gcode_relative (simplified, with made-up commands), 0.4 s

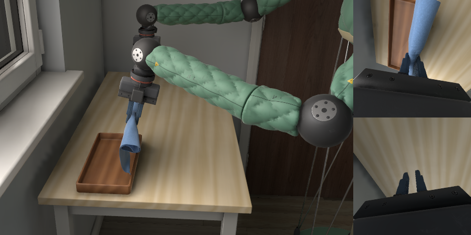R 783 -519 132, 0 0 -100, -98 20 0, 18. L 868 67 150, 21 -3 -98, -96 16 -21, 13. Base. Camera 906 1175 677, -14 -90 -42, -99 14 3

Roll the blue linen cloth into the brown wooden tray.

T2 G91 G1 X27.3 Y-4.1 Z-44.7 A-1.1 B-6.2 C0.0 S7.2
